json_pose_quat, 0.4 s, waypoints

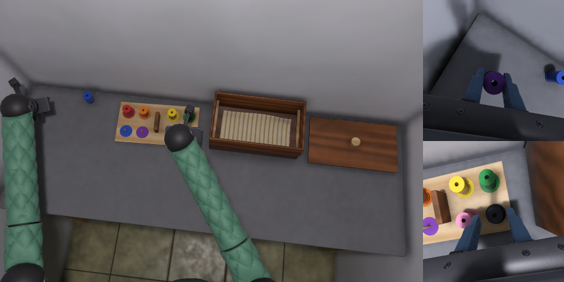R 783 -28 75, 42 -3 -91, -8 -100 0, 44. L 881 478 78, 41 9 -91, 20 -98 0, 29. Camera 363 -103 1288, 30 -1 -95, -2 -100 1
{"right": {"position": [0.783, -0.028, 0.075], "rotation": [0.008, 0.975, -0.037, 0.217], "gripper": 0.044}, "left": {"position": [0.881, 0.478, 0.078], "rotation": [0.024, -0.971, -0.099, -0.214], "gripper": 0.029}}

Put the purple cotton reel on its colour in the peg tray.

{"right": {"position": [0.736, -0.049, 0.135], "rotation": [0.010, 0.980, -0.040, 0.195]}, "left": {"position": [0.852, 0.344, 0.099], "rotation": [0.008, -0.976, -0.026, -0.215], "gripper": 0.026}}
